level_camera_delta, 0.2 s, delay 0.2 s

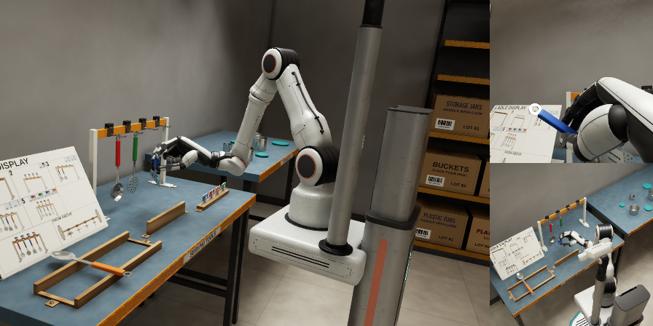R -270 369 1425, -76 45 -48, -63 -70 34, 11, tips 22 49 176, 34 82 178, 9 82 178, -14 60 80, -31 60 72. Base. Camera 595, 2 23 97, 100 -10 0

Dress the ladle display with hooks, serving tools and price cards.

R500496546477526509489t504536485i496480492m498480490r500500500l501500500 B500500500
